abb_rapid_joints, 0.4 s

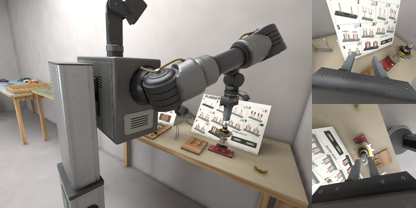R joints 117 24 -124 91 -67 24 66, 574 -242 209, 0 0 -100, -100 4 0, 24. L joints 41 13 -50 115 -39 -72 -105, 574 -22 161, 76 -42 -49, -48 -88 0, 50. Torso joints 774. Base. Camera -235 -571 488, 64 72 -27, 76 -65 5
T_ROB_R: MoveAbsJ [117.4,24.5,-124.5,91.2,-67.1,24.3,66.3], vmax, fine, tool0;
T_ROB_R: g_MoveTo 24.0;
T_ROB_L: MoveAbsJ [41.3,13.0,-49.6,114.8,-39.3,-71.5,-105.2], vmax, fine, tool0;
T_ROB_L: g_MoveTo 49.8;
Set_torso [773.9];
Set_base [0.0,0.0,0.0];

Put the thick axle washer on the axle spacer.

T_ROB_R: MoveAbsJ [116.3,24.1,-124.6,90.8,-66.4,23.5,65.2], vmax, fine, tool0;
T_ROB_R: g_MoveTo 15.4;
